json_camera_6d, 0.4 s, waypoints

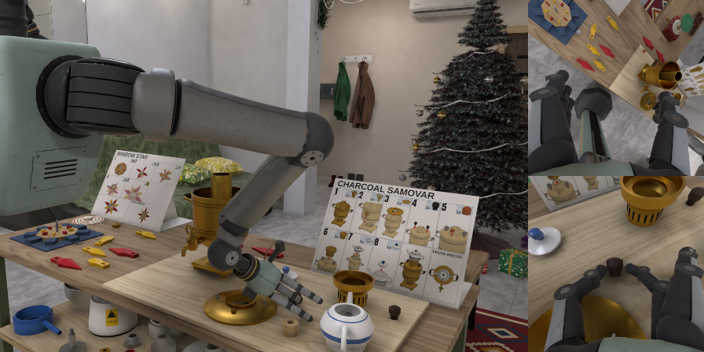R 69 297 1132, 67 53 52, 53 14 -83, 26, tips 0 -23 145, 23 91 139, 0 21 147, -23 90 139. L -561 -235 1238, 28 83 48, 96 -28 -6, 126, tips 0 76 145, 23 -74 147, 0 -74 147, -23 -74 147. Base. Camera 536, 1 -98 -19
{"right": {"position": [0.069, 0.297, 1.132], "rotation": [0.520, -0.834, 0.186, 0.531, 0.144, -0.835], "gripper": 0.026, "thumb": [0.000, -0.023, 0.145], "index": [0.023, 0.091, 0.139], "middle": [0.000, 0.021, 0.147], "ring": [-0.023, 0.090, 0.139]}, "left": {"position": [-0.561, -0.235, 1.238], "rotation": [-0.084, -0.481, 0.873, 0.957, -0.283, -0.064], "gripper": 0.126, "thumb": [0.000, 0.076, 0.145], "index": [0.023, -0.074, 0.147], "middle": [0.000, -0.074, 0.147], "ring": [-0.023, -0.074, 0.147]}, "base": [0.000, 0.000, 0.000]}

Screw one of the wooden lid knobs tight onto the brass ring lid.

{"right": {"position": [0.073, 0.266, 1.127], "rotation": [0.740, -0.570, 0.356, 0.523, 0.155, -0.838], "gripper": 0.041, "thumb": [0.000, -0.031, 0.145], "index": [0.023, 0.103, 0.130], "middle": [0.000, 0.029, 0.147], "ring": [-0.023, 0.103, 0.129]}, "left": {"position": [-0.561, -0.236, 1.237], "rotation": [-0.084, -0.482, 0.872, 0.957, -0.283, -0.065], "gripper": 0.126, "thumb": [0.000, 0.076, 0.145], "index": [0.023, -0.074, 0.147], "middle": [0.000, -0.074, 0.147], "ring": [-0.023, -0.074, 0.147]}, "base": [0.000, 0.000, 0.000]}
